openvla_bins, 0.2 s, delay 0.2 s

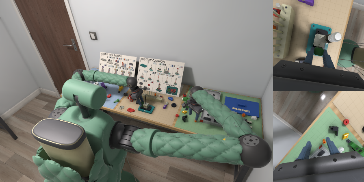R 398 174 1241, 10 78 62, -50 -50 71, 50. L 43 100 1476, 38 80 47, -43 60 -67, 29. Camera 1058, -10 -78 -62

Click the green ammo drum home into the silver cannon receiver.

128 128 128 128 128 128 117 129 131 130 128 128 128 44
